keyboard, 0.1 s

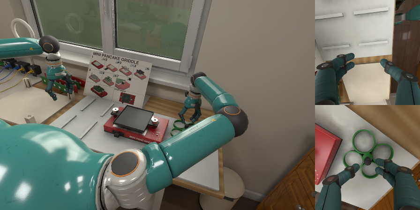R 222 540 676, 0 100 0, 95 0 32, 36, tips 0 -27 146, 12 26 146, -12 26 146. L -417 462 696, 0 100 0, -42 0 -91, 60, tips 0 39 145, 12 -38 146, -12 -39 146. Base. Camera 636, 6 56 82, 99 -11 0

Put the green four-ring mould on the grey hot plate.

R> f4 s1 x1 thumb 0 2 0
